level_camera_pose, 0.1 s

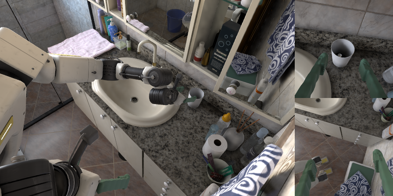R -111 499 156, 18 90 39, 94 -4 -34, 124. L 220 789 648, 62 58 53, 65 0 -76, 70. Camera 1770, 1 79 62, 100 -2 0
R472625289518590539594496466124 L555697412562558553565500424070

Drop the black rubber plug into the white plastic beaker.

L552696410561558553565500424070
